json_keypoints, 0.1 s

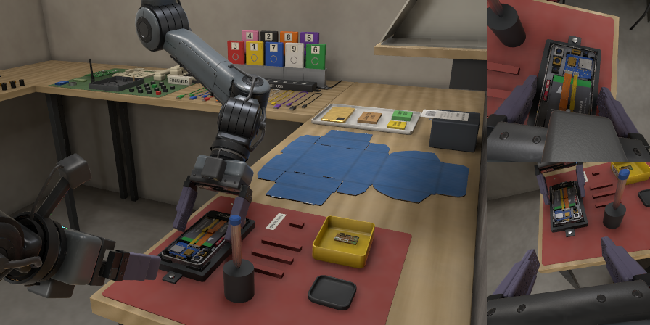R 272 -216 103, 0 82 -57, 100 0 -1, 90. L 271 -7 33, 1 -68 -73, -100 -1 -1, 90. Base. Camera 641 -583 426, -42 83 -37, 89 45 -2
{"right": {"points": [272.6, -313.8, 171.5, 217.1, -215.7, 103.0, 326.8, -215.5, 102.3]}, "left": {"points": [269.7, 75.1, 120.8, 215.8, -7.0, 32.6, 325.5, -6.4, 33.3]}, "base": [0.0, 0.0, 0.000]}

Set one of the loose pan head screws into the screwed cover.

{"right": {"points": [272.5, -313.6, 171.6, 217.1, -215.4, 103.1, 326.8, -215.2, 102.4]}, "left": {"points": [269.6, 75.1, 120.8, 217.2, -7.0, 32.7, 323.9, -6.4, 33.3]}, "base": [-0.1, 0.2, 0.000]}
